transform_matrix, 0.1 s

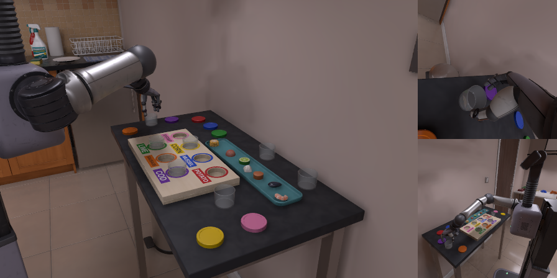R 541 202 919, -1 -1 -100, 96 29 -1, 56, tips 13 5 104, 20 73 105, 5 74 105, -8 33 55. Base. Camera -124 -900 1336, 61 69 -40, 74 -67 -2
matrix: -0.295 0.956 -0.006 0.541 0.956 0.295 -0.005 0.202 -0.003 -0.007 -1.000 0.919; gripper: 0.056; thumb: 0.013 0.005 0.104; index: 0.020 0.073 0.105; middle: 0.005 0.074 0.105; ring: -0.008 0.033 0.055
base: 0.000 0.000 0.000

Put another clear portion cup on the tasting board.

matrix: -0.295 0.956 -0.003 0.542 0.956 0.295 -0.002 0.202 -0.002 -0.003 -1.000 0.916; index: 0.020 0.074 0.105
